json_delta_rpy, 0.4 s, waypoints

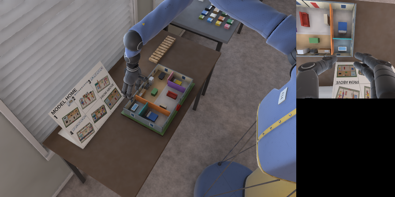R 803 -150 213, 1 6 -100, 30 95 6, 49, tips 0 -36 177, 15 36 178, -15 35 178. Base. Camera 526 592 1285, 14 -55 -82, -97 -26 1

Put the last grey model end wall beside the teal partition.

{"arm": {"position": {"x": 18.0, "y": -55.4, "z": 5.4}, "rotation": {"roll": -3.5, "pitch": 1.1, "yaw": 0.0}, "thumb": {"thumb_x": 0.0, "thumb_y": -0.3, "thumb_z": 0.1}, "index": {"index_x": 0.0, "index_y": -0.1, "index_z": 0.3}, "middle": {"middle_x": 0.0, "middle_y": -0.3, "middle_z": -0.1}}}
